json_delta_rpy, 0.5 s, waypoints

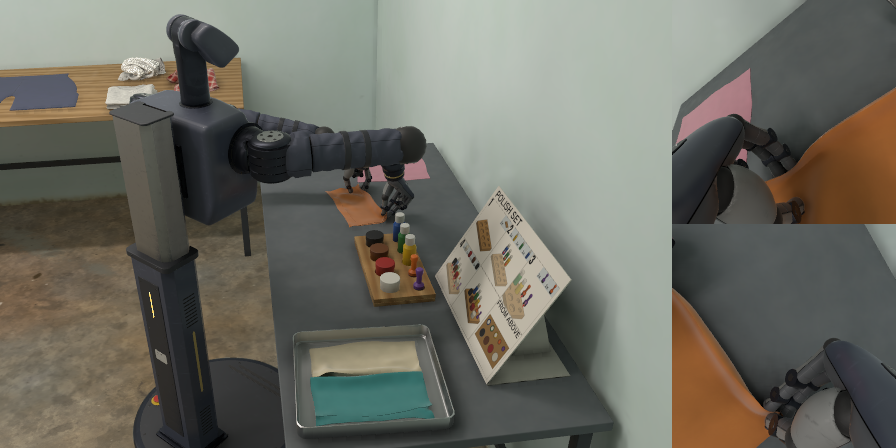R 557 -230 23, -37 17 -91, 89 -22 -40, 0, tips 17 34 123, 24 46 124, 6 43 124, -10 43 56, -22 42 51. L 640 -51 16, 4 2 -100, -85 53 -2, 26, tips 14 -26 124, 23 -67 125, 6 -68 125, -10 -40 66, -21 -39 59. Base. Camera -996 -1266 1070, 68 54 -50, 62 -79 -1

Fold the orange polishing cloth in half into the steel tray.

{"right": {"position": {"x": 0.1, "y": 0.0, "z": -0.1}, "thumb": {"thumb_x": 0.4, "thumb_y": 17.0, "thumb_z": -6.2}, "index": {"index_x": -3.8, "index_y": -7.5, "index_z": -3.5}, "middle": {"middle_x": -0.5, "middle_y": -5.8, "middle_z": -3.5}, "ring": {"ring_x": -0.1, "ring_y": 0.3, "ring_z": -0.1}, "little": {"little_x": 0.5, "little_y": -0.2, "little_z": 0.2}}, "left": {"position": {"x": 0.4, "y": -0.1, "z": -3.8}, "rotation": {"roll": 0.0, "pitch": 0.1, "yaw": 0.0}, "grip": 0.25, "thumb": {"thumb_x": 1.0, "thumb_y": -2.0, "thumb_z": 0.5}, "middle": {"middle_x": 0.0, "middle_y": 1.0, "middle_z": 0.0}, "ring": {"ring_x": 0.2, "ring_y": -0.1, "ring_z": -0.8}, "little": {"little_x": 0.0, "little_y": 0.0, "little_z": -0.3}}}
